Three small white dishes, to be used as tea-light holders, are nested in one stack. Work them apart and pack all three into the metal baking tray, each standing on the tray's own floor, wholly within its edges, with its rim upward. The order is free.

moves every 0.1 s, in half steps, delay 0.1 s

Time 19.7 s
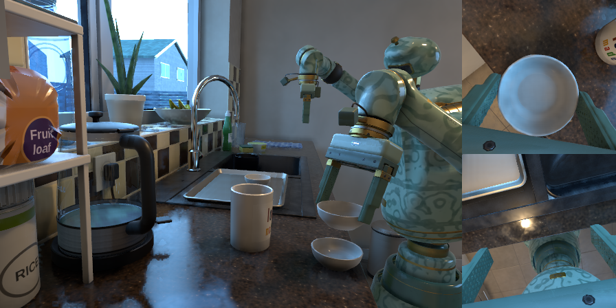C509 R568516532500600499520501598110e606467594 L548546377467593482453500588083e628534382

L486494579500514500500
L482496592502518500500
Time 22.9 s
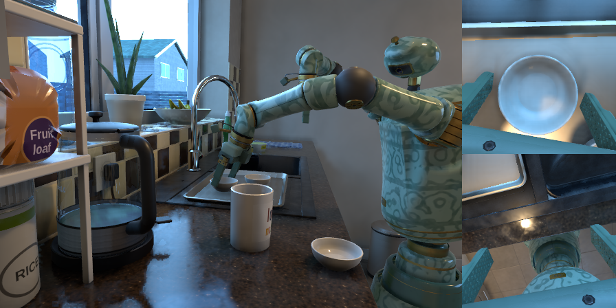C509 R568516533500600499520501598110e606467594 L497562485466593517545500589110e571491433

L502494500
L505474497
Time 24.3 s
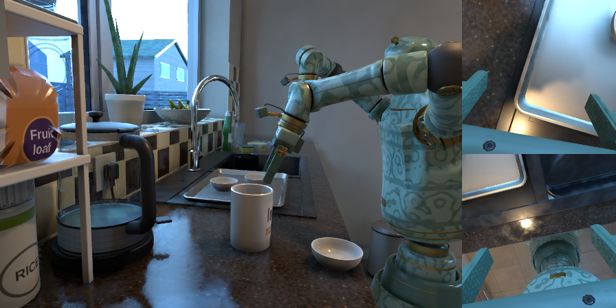C509 R568516532500600499520501598110e606467594 L527548445462592504508499600110e602484395

L558502407500470498500
L555504403500470498500
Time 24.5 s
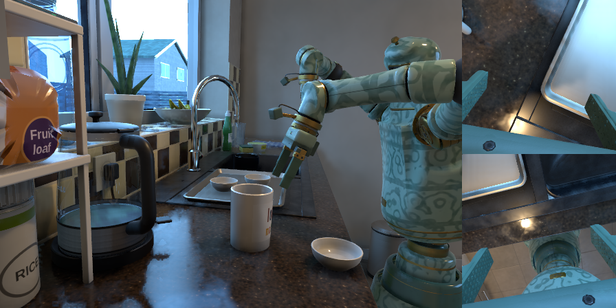C509 R568516533500600499520501598110e606467594 L533548434462592499496500600110e609491388

L548506404498470498500
L542508403498470498500e540644490
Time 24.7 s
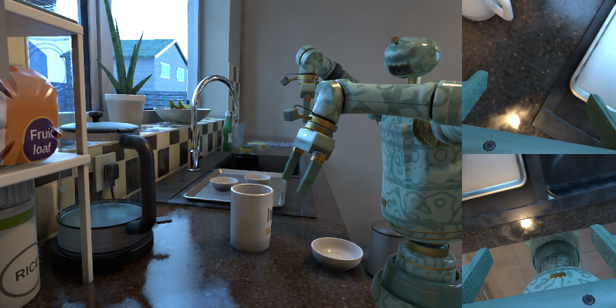C509 R568516532500600499520501598110e606467594 L539548424462592496485499599110e617504383

L539510401498472498500
L536514394498474498500
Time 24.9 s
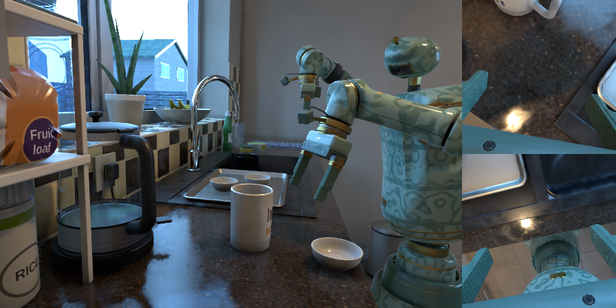C509 R568516532500600499520501598110e606467594 L543548413463593492475498597110e622521381

L534514394498474500500
L529512401496478499500
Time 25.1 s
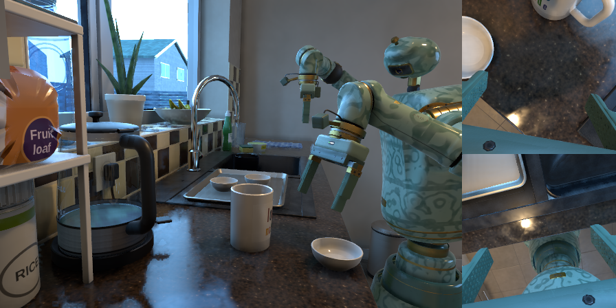C509 R568516533500600499520501598110e606467594 L547550402464593489466498594110e626532382

L523512412496482497500
L516510430498488498500e511526508
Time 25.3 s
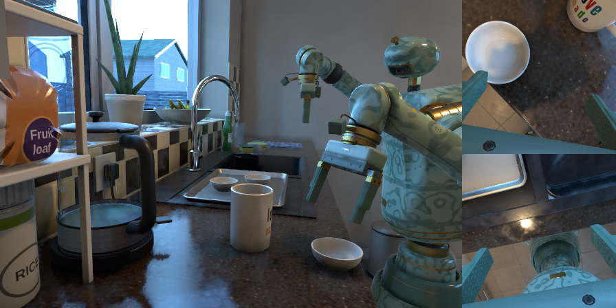C509 R568516532500600499520501598110e606467594 L550551391465592485458499591110e629538383

L511508449e505522509
L506504473e501512504
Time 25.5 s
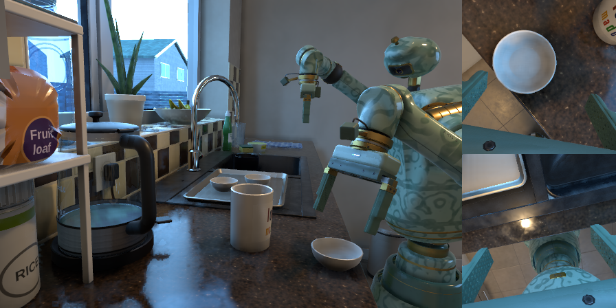C509 R568516532500600499520501598110e606467594 L552552383466593484454499589110e631541384

L503500490498498500500
hold
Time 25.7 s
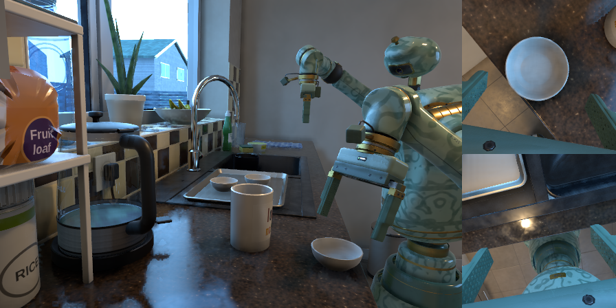C509 R568516532500600499520501598110e606467594 L553553380466593483454499589110e631542385

hold
L487524492
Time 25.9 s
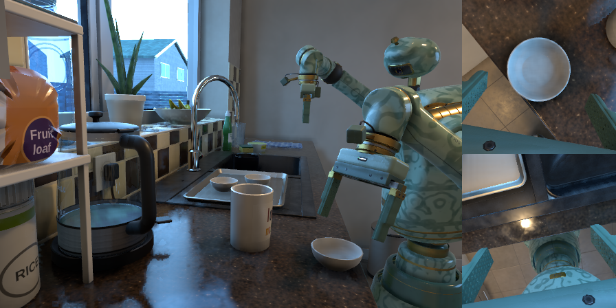C509 R568516533500600499520501598110e606467594 L553553379467593483453500588110e631542385

L474546484
L472548486
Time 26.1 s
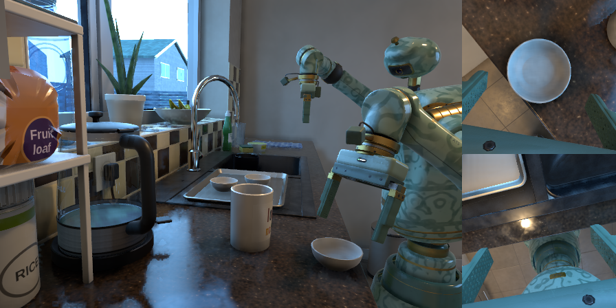C509 R568516533500600499520501598110e606467594 L552555379467593482453500588110e630543385

L479536489
L491518495
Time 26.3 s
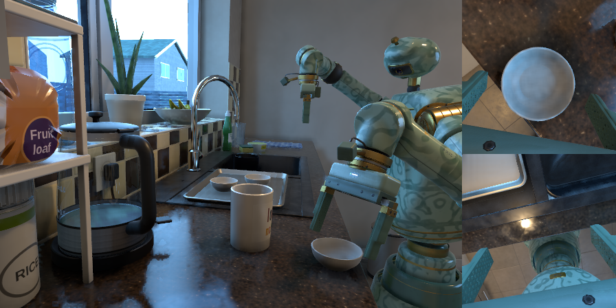C509 R568516532500600499520501598110e606467594 L548561377467593483453500588110e629546387

hold
L500500500
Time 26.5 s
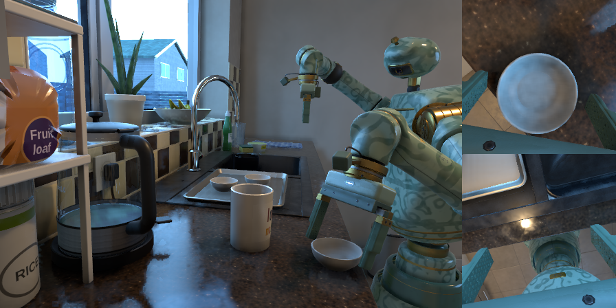C509 R568516532500600499520501598110e606467594 L547563376467593483453500588110e628548388

hold
L500498500500500500460
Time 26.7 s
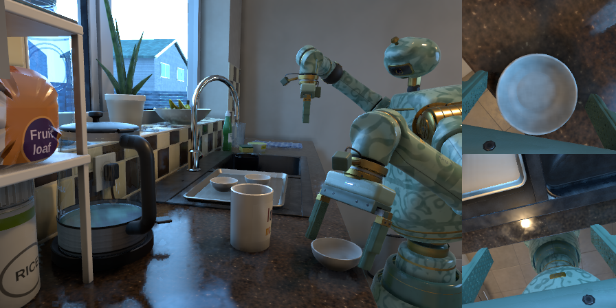C509 R568516533500600499520501598110e606467594 L547563376467593482453500588110e628548388

L502498500500500500460
L502498500500500500460
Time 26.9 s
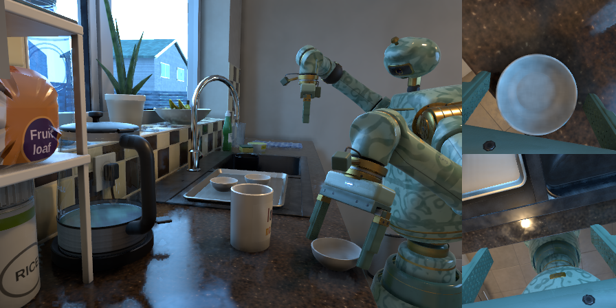C509 R568516532500600499520501598110e606467594 L547563376467593482453500588089e628548388

L500500500500500500490
L500498500500500500490
L502486500500500500490
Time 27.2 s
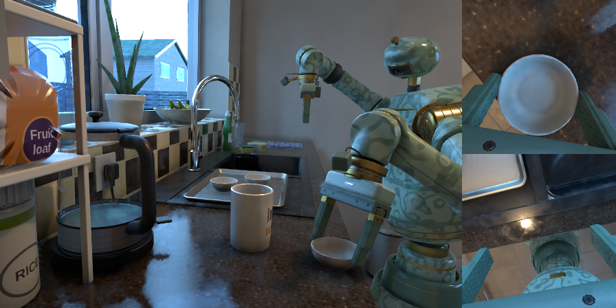C509 R568516533500600499520501598110e606467594 L547563376467593482453500588083e628548388

L502472500e497484493
L502456500e493476491
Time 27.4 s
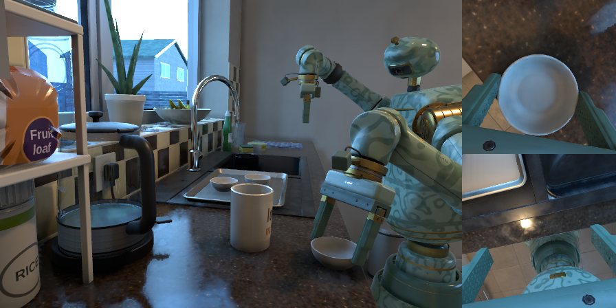C509 R568516532500600499520501598110e606467594 L547562376467593482453500588083e628547387

L506446501
L510448503
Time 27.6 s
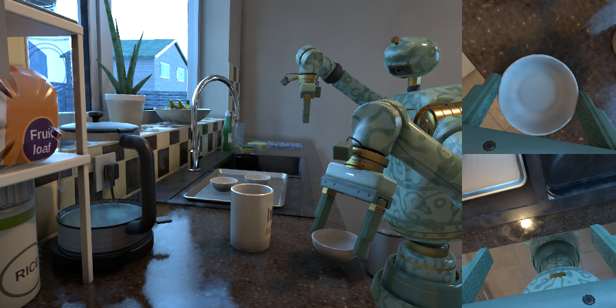C509 R568516532500600499520501598110e606467594 L547558376467593482453500588083e627544386

L511456506
L507472505
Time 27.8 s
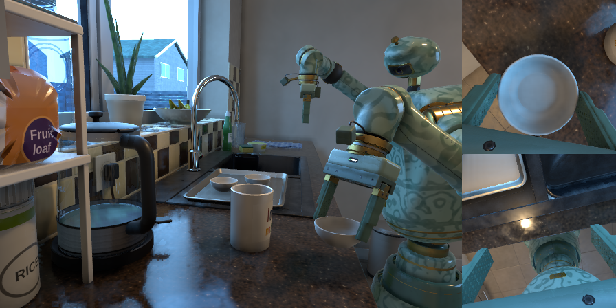C509 R568516532500600499520501598110e606467594 L548552376467593482453500588083e627540385

L504490503
hold
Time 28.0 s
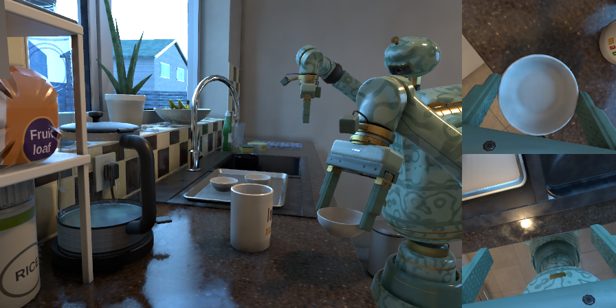C509 R568516532500600499520501598110e606467594 L549549377467593483453500588083e627537384

hold
L502498531500506500500
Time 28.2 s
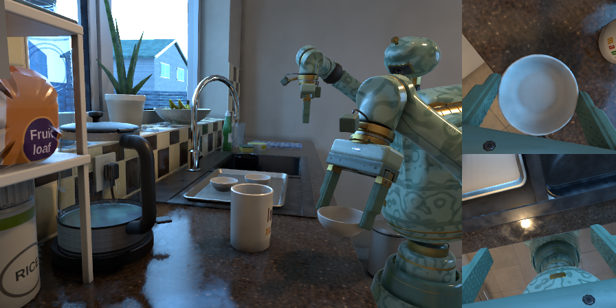C509 R568516532500600499520501598110e606467594 L549549377467593483453500588083e627537384

L499496563500514500500
L497494589500522500500
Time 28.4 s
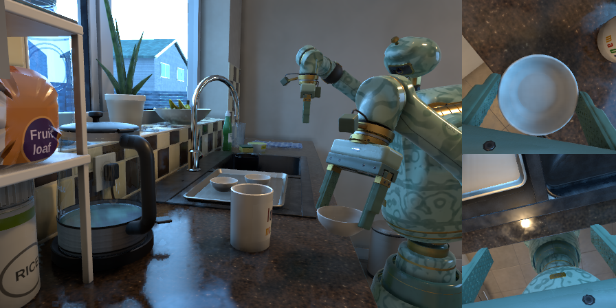C509 R568516532500600499520501598110e606467594 L549549380467593483454500589083e628537383

L495494604500528500500e486484498
L490496612502534500500e480478497
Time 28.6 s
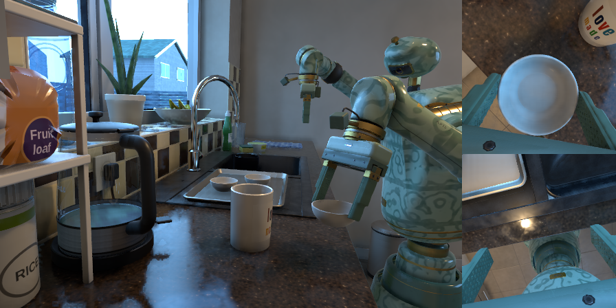C509 R568516532500600499520501598110e606467594 L548548389465593485462500592083e627535383

L482496611502536500500e477462495
L476496610502538500500
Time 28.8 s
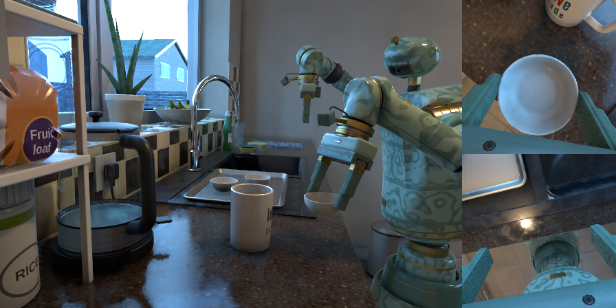C509 R568516532500600499520501598110e606467594 L547548401464593490473500596083e625533383

L470496607502538500500
L466498594502536500500e474342500
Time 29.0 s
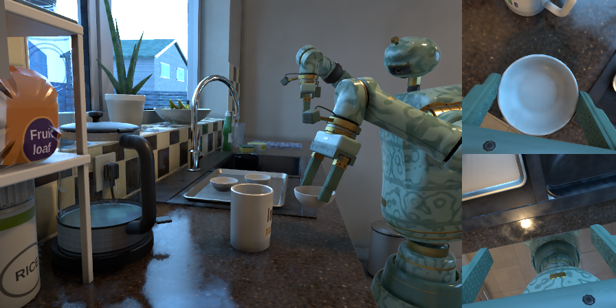C509 R568516532500600499520501598110e606466594 L545548413463593495487501599083e622525382

L462498581502534502500e473326520
L455498586502534502500e451362543
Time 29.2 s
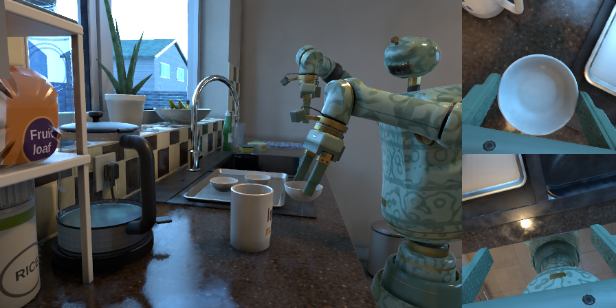C509 R568516532500600499520500598110e606467594 L541548424464593500500501600083e619507382

L448496593502536502500
L441498599502538502500
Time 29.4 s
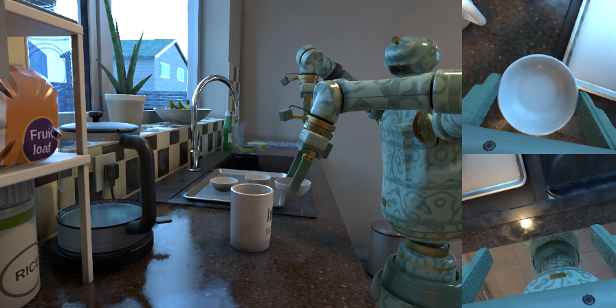C509 R568516532500600499520500598110e606466594 L536548433464593504513501599083e613491387

L439498596502536502500
L442506593502530502500
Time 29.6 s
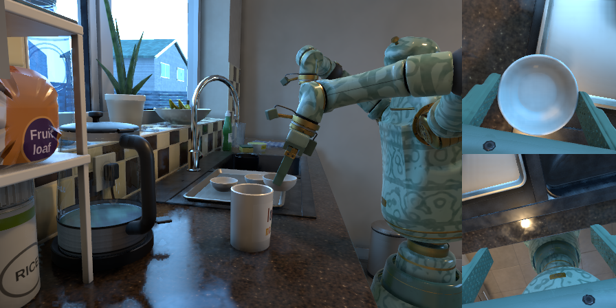C509 R568516533500600499520500598110e606467594 L530548444465593509527500596083e605483394

L447522587502526502500e428498562
L460538567502518502500e441518546
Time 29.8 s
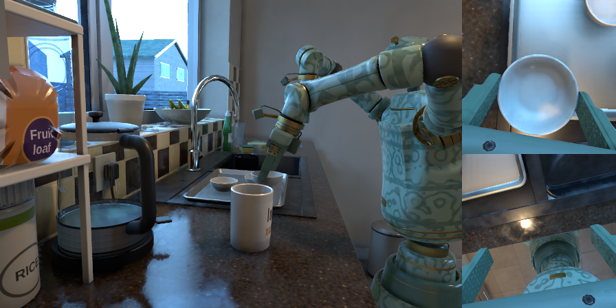C509 R568516533500600499520500598110e606466594 L524549455466593514538500593083e596479402

L474550541e459522530
L487544518
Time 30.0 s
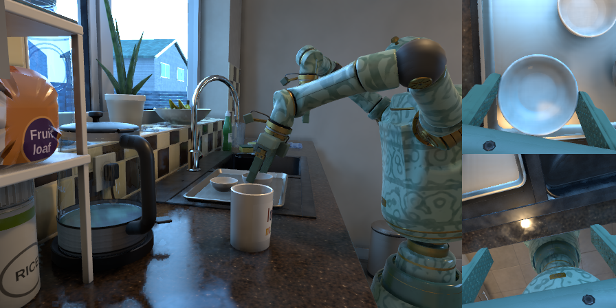C509 R568516533500600499520501598110e606466594 L519554463467593516545500589083e589481408

L495532507
L499516504
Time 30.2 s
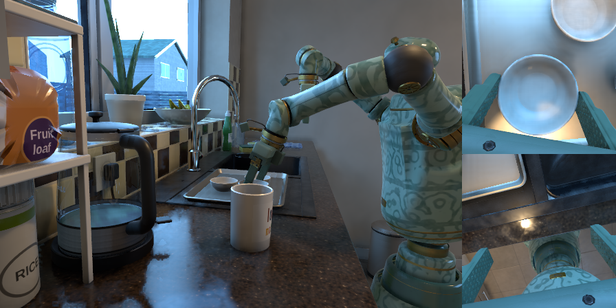C509 R568517533500600499520501598110e606467594 L517560465467593517545500589083e586483410

L502506500
hold
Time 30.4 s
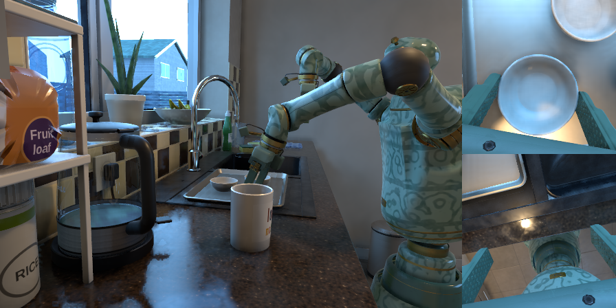C509 R568516532500600499520501598110e606467594 L517562465467593517545500589083e586484410

hold
L500500500
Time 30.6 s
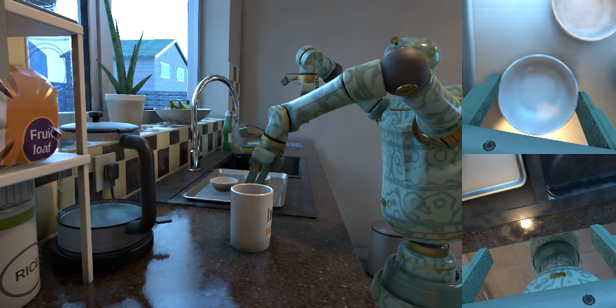C509 R568516533500600499520501598110e606467594 L517562465467593517545500589083e586484410

L500502500
L500502500
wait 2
L500502500498500500527
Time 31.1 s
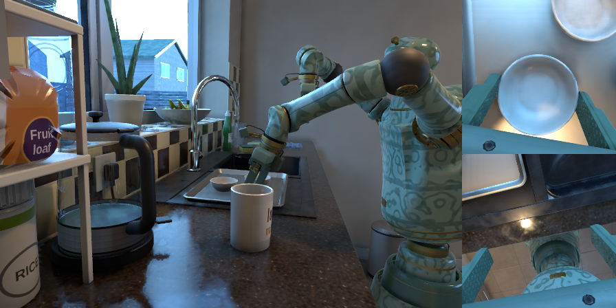C509 R568516533500600499520501598110e606467594 L517562465467593517545499589083e585484410

hold
hold
